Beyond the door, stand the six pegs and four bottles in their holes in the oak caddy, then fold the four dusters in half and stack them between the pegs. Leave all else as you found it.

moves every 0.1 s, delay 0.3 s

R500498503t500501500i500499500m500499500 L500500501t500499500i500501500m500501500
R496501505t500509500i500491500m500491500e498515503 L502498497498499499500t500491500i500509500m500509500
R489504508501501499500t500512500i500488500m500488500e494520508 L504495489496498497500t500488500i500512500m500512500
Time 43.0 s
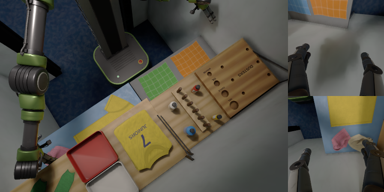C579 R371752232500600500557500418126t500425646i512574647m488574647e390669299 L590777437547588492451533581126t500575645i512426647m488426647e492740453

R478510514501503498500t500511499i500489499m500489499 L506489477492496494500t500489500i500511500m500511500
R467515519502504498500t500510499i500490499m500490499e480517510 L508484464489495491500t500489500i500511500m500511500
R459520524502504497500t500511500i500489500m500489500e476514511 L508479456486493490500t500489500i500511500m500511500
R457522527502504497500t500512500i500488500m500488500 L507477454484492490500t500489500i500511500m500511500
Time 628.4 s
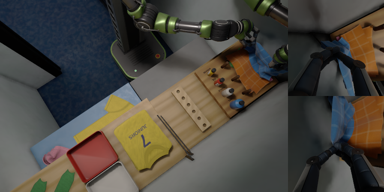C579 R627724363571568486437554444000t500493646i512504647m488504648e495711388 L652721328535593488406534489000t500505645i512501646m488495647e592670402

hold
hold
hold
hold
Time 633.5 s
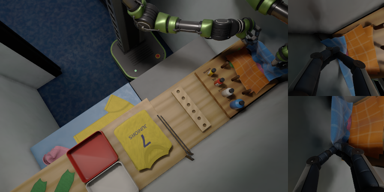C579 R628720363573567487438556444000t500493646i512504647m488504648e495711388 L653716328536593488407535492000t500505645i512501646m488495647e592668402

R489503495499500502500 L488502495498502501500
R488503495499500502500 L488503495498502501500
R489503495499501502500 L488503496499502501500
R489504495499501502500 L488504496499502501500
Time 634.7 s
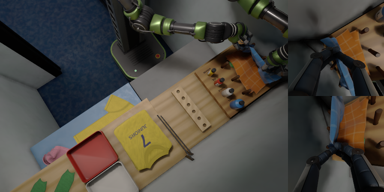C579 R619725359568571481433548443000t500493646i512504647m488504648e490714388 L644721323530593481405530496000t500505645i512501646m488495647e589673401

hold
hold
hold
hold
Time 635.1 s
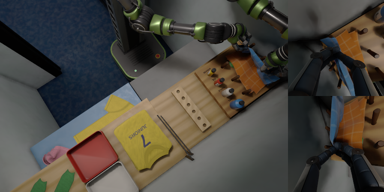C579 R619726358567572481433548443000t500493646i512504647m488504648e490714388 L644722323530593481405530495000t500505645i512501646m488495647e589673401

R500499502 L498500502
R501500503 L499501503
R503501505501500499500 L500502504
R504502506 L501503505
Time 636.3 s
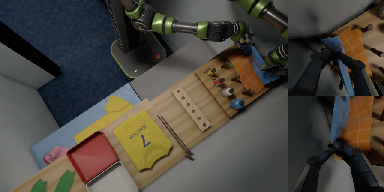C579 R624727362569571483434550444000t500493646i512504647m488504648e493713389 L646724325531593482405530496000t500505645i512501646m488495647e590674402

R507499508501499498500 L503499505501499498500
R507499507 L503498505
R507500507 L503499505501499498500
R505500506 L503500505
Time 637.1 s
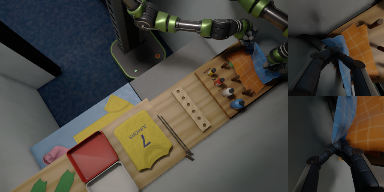C579 R629728366571569484436553444000t500493646i512504647m488504648e496711390 L650725328534593484406533495000t500505645i512501646m488495647e590675404

R493507498 L495507499
R492506497499501502500 L493507498499501500500
R490505496 L492506498
R490504496499501502500 L492505498498501500500
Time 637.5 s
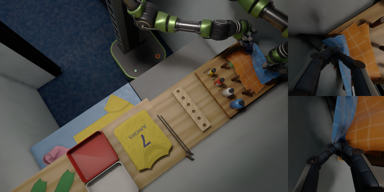C579 R628731366570569484436552444000t500493646i512504647m488504648e495712390 L650727328534593484406533495000t500505645i512501646m488495647e590675404

R491502496 L493504498
R493501497499500501500 L494503499
R495501498
hold
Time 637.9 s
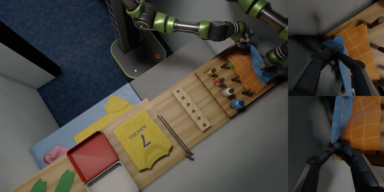C579 R626733365569571483434550444000t500493646i512504647m488504648e493713390 L648730327533593482406533496000t500505645i512501646m488495647e589677404

hold
L498499501
hold
hold
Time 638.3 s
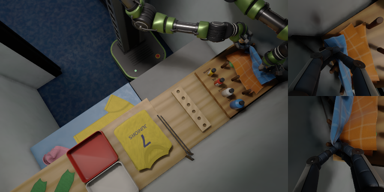C579 R625733364568571482434550444000t500493646i512504647m488504648e493713390 L647730327533593482406533496000t500505645i512501646m488495647e589678404

hold
hold
R497498501
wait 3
R496500500 L496500500
R495500499 L495501499499499500500
R492501497499500501500 L493502498
R490501496 L492503498499499501500
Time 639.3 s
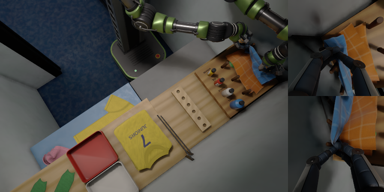C579 R625733364568571482434550444000t500493646i512504647m488504648e493713390 L647730327533593482406533496000t500505645i512501646m488495647e589678404

R489502496 L491504498499499501500
R489503496499501501500 L491504497
R489503496 L491504497499498500500
R489502495 L491504497499498500500
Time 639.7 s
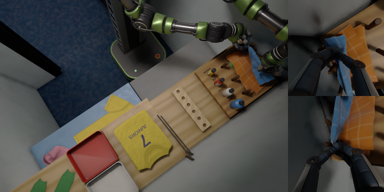C579 R623734363568571482433548443000t500493646i512504647m488504648e491714390 L646731326533593482406532495000t500505645i512501646m488495647e588679404

R488502495499500501500 L491504498499498501500
R488503495 L491504497
R489504496499500502500 L491505497498498501500
R489504496 L490506497
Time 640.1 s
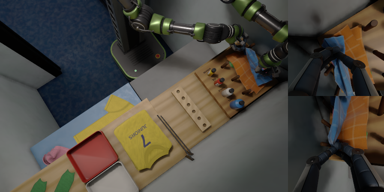C579 R620735362567572481432547444000t500493646i512504647m488504648e489716390 L643733325533593481406532492000t500505645i512501646m488495647e586681404

R490504496499501502500 L491507497498497500500
R490505496 L491506497499496500500
R490505496499501502500 L491507497499496501500
R490505496 L491507497499496501500
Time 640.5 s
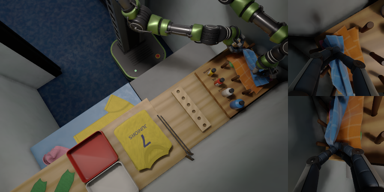C579 R617736360565573480432546443000t500493646i512504647m488504648e486717390 L641735324532593481405531490000t500504645i512501646m488495647e585682405

R490505496 L491508497499496501500
R491506497500500502500 L492508497499496501500
R492507497 L492508497499496501500
R492507497500500502500 L493508498499496501500
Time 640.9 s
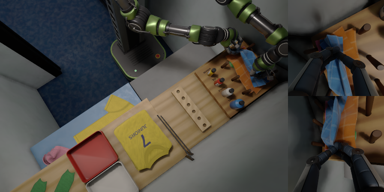C579 R614738358564574479430544443000t500493646i512504647m488504648e485718390 L639738323532593481406530485000t500504645i512501646m488495647e584684404

R493506497 L494506498499496501500
R494504498500500501500 L495505499499496501500
hold
hold
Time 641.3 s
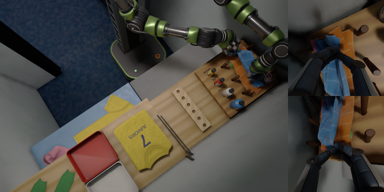C579 R612741357562575479429542443000t500493646i512504647m488504648e484718390 L637741322532593482406528481000t500504645i512501646m488495647e583685404

hold
hold
hold
hold
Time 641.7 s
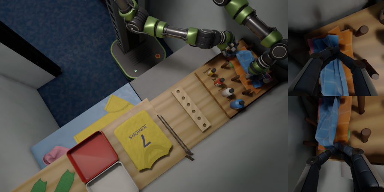C579 R611742356562576479429542443000t500493646i512504647m488504648e483718390 L636742321531593482406527478000t500504645i512501646m488495647e582685405

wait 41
R498500500 L498500500500499500500
R497501500499500501500 L498501500500498501500
R496502499 L497502499500497502500
R495503499499501502500 L497503499500496502500
R495504499499501502500 L497504499500495502500
R494504498498501502500 L497505499500494502500
R495504499498501502500 L497505499500493502500
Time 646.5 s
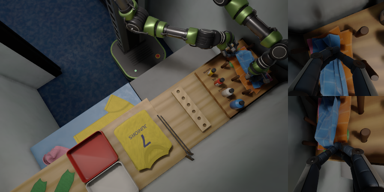C579 R610743356561576478429541443000t500493646i512504647m488504648e483718390 L636743321530594483407526476000t500504645i512501646m488495647e583684404

R495504499498501503500 L497505499500493502500
R495503499 L498503499499494502500
R496502499499501502500 L498502500499496501500
L498500500499497501500
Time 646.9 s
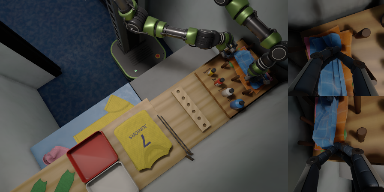C579 R609744355559577476427538443000t500493646i512504647m488504648e483718390 L635745320529594485408524469000t500504645i512501646m488495647e583683403

L498500501
R498499501
hold
hold
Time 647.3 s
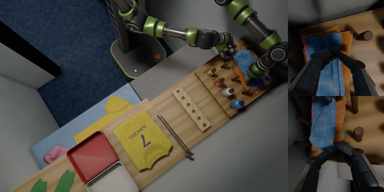C579 R608745355557578475426536444000t500493646i512504647m488504648e483718390 L635746320528595486409522465000t500504645i512501646m488495647e583683403

Rt500522488i500485492m500482491 Lt500482489i500511493m500515492
R497499501t500509494i500497496m500495495 L498498500t500495495i500499497m500504496
R496499500499500501500t500492498i500511499m500510498 L497498500t500511499i500484500m500490499
Rt500485499i500516500m500516499 L496498499t500517501i500479501m500484500
R496498500t500483500i500516500m500517500 Lt500519502m500483501
R496498500t500490501i500509501m500511501 L495499500500499500500t500510501m500490501
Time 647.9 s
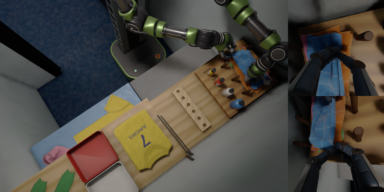C579 R608746355557578474425536444000t500493645i512506646m488505647e483719390 L635746320528595486409522464000t500505644i512499645m488494646e583683403

R496498499499500501500m500504500 L496498500m500497501
L495498500500499501500
R497498499 L496498500t500499500
R497498500500500501500t500501500 L496498500
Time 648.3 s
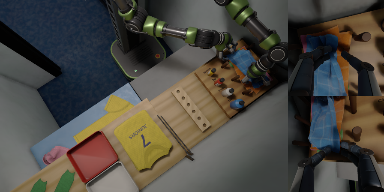C579 R607745355556579474425535444027t500478645i512521646m488521646e482719390 L634746319528595486409522464026t500523645i512480646m488478646e583683403

R496498500 L496498500499500500500
hold
R497499500
hold
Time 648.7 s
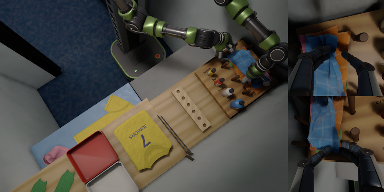C579 R607745354555579473425533443027t500478645i512522647m488521646e482719390 L634746319527595486409521463026t500522645i512479646m488479647e582683403

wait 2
R498496501499500500500 L497496501500499501500
R498492501499500499500 L496493501499499502500
R497487501499500498500 L495488500498499503500
R496483501 L494485501497499503500
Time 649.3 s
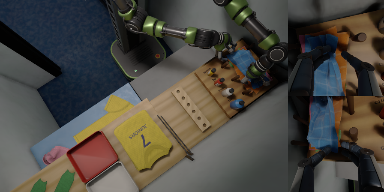C579 R606745354555579473425533443026t500478645i512522647m488521646e482719390 L633746319527595485409521463026t500522645i512479646m488479647e582683403

R494481502500500497500 L495481501497498502500
R493480502501500497500 L496480503497498502500
R492481502502499497500 L498479503497498501500
R492481502503499497500 L499480504497498501500
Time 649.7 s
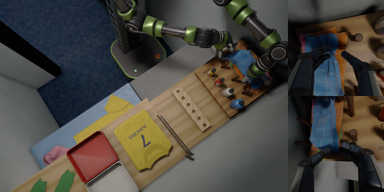C579 R606741354556578473425534443026t500478645i512522647m488521646e481719390 L632742318525596484409517462026t500522645i512479646m488479647e582685404

R492481502503498497500 L499480504498498501500
R491482503503498497500 L499479504497498501500
R491482502 L499479505497497501500
R491482503502498498500 L500480506497497501500
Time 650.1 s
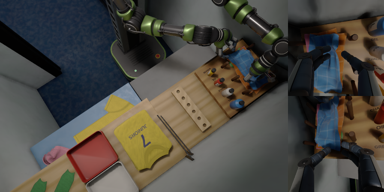C579 R604735355559577475427538443026t500478645i512522647m488521646e480720390 L632736319524595481410514459026t500522645i512479646m488479647e582687406

R491483504502497499500 L500480508497497501500
R491483504501496499500 L501481509496497501500
R491484504501495499500 L501481509495496501500
R491484504500495499500 L501481510495496500500
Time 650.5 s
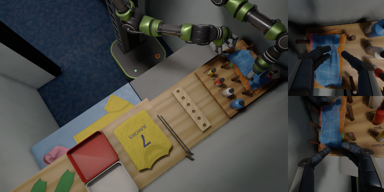C579 R601729355561576478429541443026t500478645i512522647m488521646e478720390 L632729320523595479411512456026t500522645i512479646m488479647e582689408

R491484504501495499500 L500481510496496500500
R490484504500495500500 L500482510496496500500
R492486504501496500500 L500484508496496501500
R493489503500497500500 L500488507497497501500
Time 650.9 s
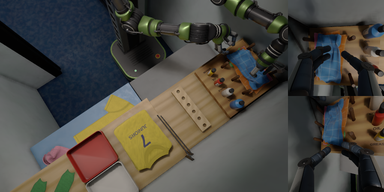C579 R599724357563575482433542439026t500478645i512522647m488521646e478721390 L633723323523594475413509452026t500522645i512479646m488479647e582693411

hold
R497496501500499500500
hold
hold
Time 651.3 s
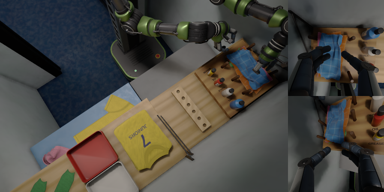C579 R597720358564575485435543437026t500478645i512522647m488521646e478720389 L633718326524593472415506448026t500522645i512479646m488479647e582694413

hold
R494498500t500495500i500504500m500504500 L496497504499499499500t500505500i500495500m500495499
R489497500499499501500t500487500i500512500m500513500 L493496509t500513500i500487500m500487499
R480496499498499502500t500479500i500520500m500520500 L488495516498498499500t500521500i500479500m500479500
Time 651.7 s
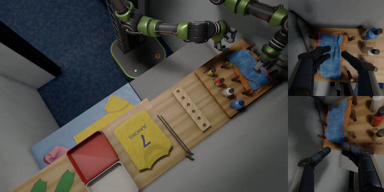C579 R596720358564576486436542436026t500478645i512522647m488521646e478720389 L634718326524593472415506448026t500522645i512479646m488479647e582694413

R475494498497499502500t500475500i500525500m500525500 L485495521498498500500t500525500i500475500m500475500
R470494497496499502500t500474500i500527499m500527500 L483494524498497500500t500526500i500473500m500473500
R469493497496499503500t500474500i500526499m500525500 L483493524498497500500t500526500i500475500m500473500
R469494497496498503500t500479500i500525499m500525499 L482493524498497499500t500521501i500475500m500479501
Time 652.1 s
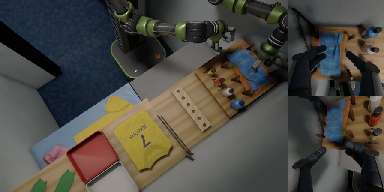C579 R592719357563576485436540435065t500458646i512540647m488540647e475721389 L631717330525592470416505446066t500542646i512459647m488459647e579699416

R470494497497498503500t500487500 L483494524498497499500m500486500
R470494497497498503500t500491500 L483494525498497499500t500509499i500492499m500492499
R470493497497499503500m500503500 L483494525498497500500
R469494497496499503500t500498499 L483493525498497500500
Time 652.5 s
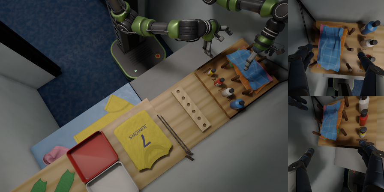C579 R582717356561577483436536432125t500430646i512572646m488571646e471723390 L626715337527591469418505443125t500571646i512428647m488430648e575706422

R470494497496499503500 L483494525498497500500t500501500
R470494497496498503500 L483494525
R471495496497499503500 L483495524499497499500
R471497496497499503500 L482497524498497499500
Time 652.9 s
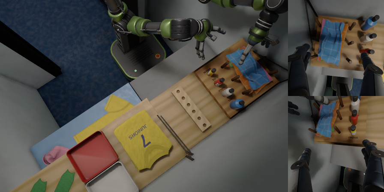C579 R572715355559578480436531430126t500426646i512574646m488574646e466724391 L620713345528590467420503440126t500575645i512426646m488427647e571711427

R472499496497499503500 L482500524498497499500
R473501496496498503500 L482502525498497500500
R474502496496498503500 L482503526498498500500
R475503496497499503500 L482504526498498500500
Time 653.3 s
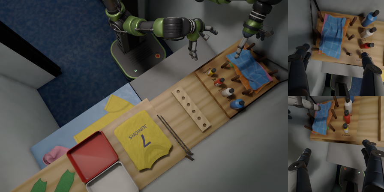C579 R563714353557579478436526428126t500425645i512574646m488574646e462725392 L615712353530589466422503437126t500575646i512426646m488426647e566716433

R475503495497499503500 L482505526498498500500
R475503495497499503500 L483505525498497500500
R474504495497499503500 L483505525
R475504495497499503500 L483504525499497500500
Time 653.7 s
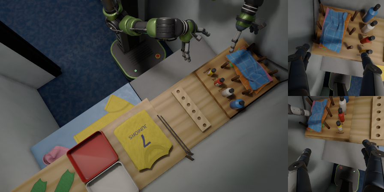C579 R555715352555580476436521426126t500425645i512574646m488574646e459726394 L609714361531588465424501435126t500575646i512426646m488426647e561720440

R475503495497499503500 L482504526498497500500
R475504495497498503500 L482505526498497500500
R475504496496498503500 L482505526498497500500
R475504496496499503500 L482505525498498500500
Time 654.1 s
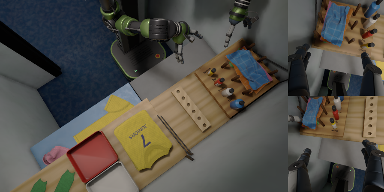C579 R547716349553581474437517424126t500425645i512574646m488574646e455727395 L604715370532588464426500433126t500575646i512426646m488426647e554724448

R475503496497499503500 L483504525498498500500
R478502496497499503500 L485504521499498500500
R483502496 L488503517499498500500
R490502498 L492502510
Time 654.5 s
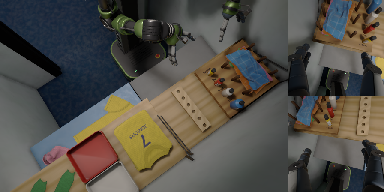C579 R539718348551582472438512423126t500425645i512574646m488574646e451728398 L598717378534587463428498431126t500575646i512426646m488426647e547727456

R495501499
hold
hold
hold
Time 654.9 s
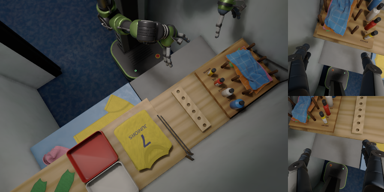C579 R534718347549582471438509422126t500425645i512574646m488574646e450728399 L595718382534586463429498430126t500575646i512426646m488426647e543728460

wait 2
L500499502
R500500502
L500500501
hold
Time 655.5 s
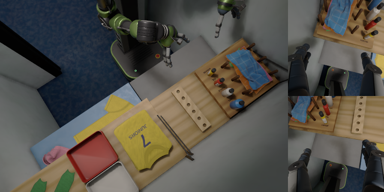C579 R534718347549582471438509422126t500425645i512574646m488574646e450728399 L595718382534586463429498430126t500575646i512426646m488426647e543728460

R499499501
hold
hold
hold
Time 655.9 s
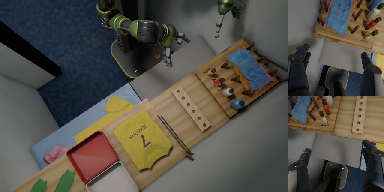C579 R535718347549582471438509422126t500425645i512574646m488574646e450728399 L596718382534586463429498430126t500575646i512426646m488426647e543728460

hold
hold
hold
hold
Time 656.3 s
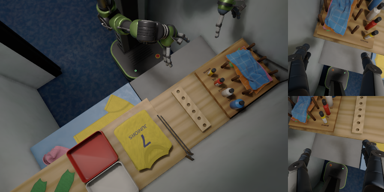C579 R534718347549582471438509422126t500425645i512574646m488574646e450728399 L596718382534586463429498430126t500575646i512426646m488426647e543728460

hold
hold
hold
hold
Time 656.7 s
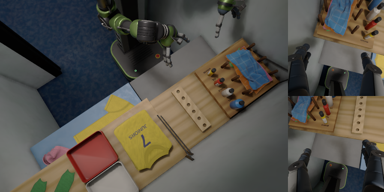C579 R534718347549582471438509422126t500425645i512574646m488574646e450728399 L596718382534586463429498430126t500575646i512426646m488426647e543728460

done
